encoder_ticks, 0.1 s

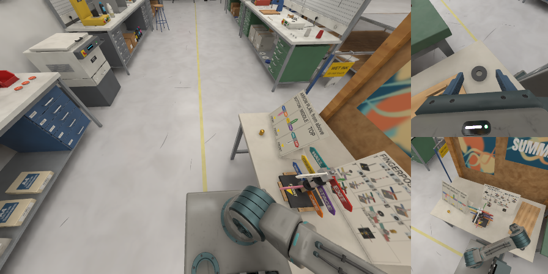R joints 138 56 22 113 -88 63 -17, -299 -306 87, -61 36 -70, 50 87 1, 75. Torso joints 590. Base. Camera -3 146 833, 60 -3 -80, -6 -100 0
3621,2690,2298,3335,1049,2767,1860,75,590,0,0,2048

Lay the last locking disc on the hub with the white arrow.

3624,2738,2277,3308,1018,2758,1888,78,591,0,0,2048
